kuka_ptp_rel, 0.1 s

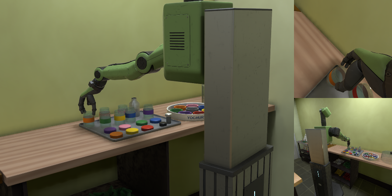R joints 61 -3 21 -46 -3, 761 -109 83, 0 0 -100, 100 10 0, 56, tips 15 11 124, 24 82 125, 6 82 125, -10 40 66. Torso joints 796. Base. Camera -599 920 496, 67 -72 -21, -74 -68 -3

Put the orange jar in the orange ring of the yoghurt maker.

PTP_REL {A1 -0.23, A2 0.00, A3 0.51, A4 -0.27, A5 -0.01}
GRIP(55.9)
